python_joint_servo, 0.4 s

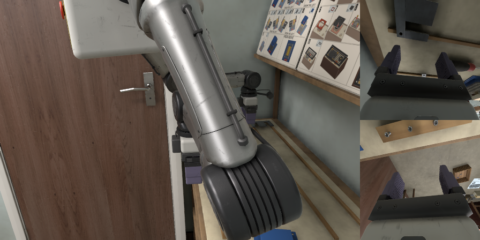R joints 9 39 -78 136 17 -99 101, 145 -123 127, 0 0 -100, -31 -95 0, 77. L joints 30 10 -9 59 13 -88 -16, 572 293 61, -1 0 -100, -31 -95 0, 77. Torso joints 526. Base. Camera -71 -700 489, 29 89 -34, 94 -33 -5
right.servo_j([0.163, 0.680, -1.365, 2.377, 0.292, -1.727, 1.767])
right.gripper.move(0.077)
left.servo_j([0.519, 0.181, -0.157, 1.025, 0.232, -1.536, -0.278])
left.gripper.move(0.077)
torso.move(0.526)
base.move(0.000, 0.000, 0.000)

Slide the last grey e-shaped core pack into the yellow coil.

right.servo_j([0.164, 0.680, -1.364, 2.377, 0.294, -1.727, 1.766])
left.servo_j([0.619, 0.177, -0.158, 0.800, 0.236, -1.408, -0.326])
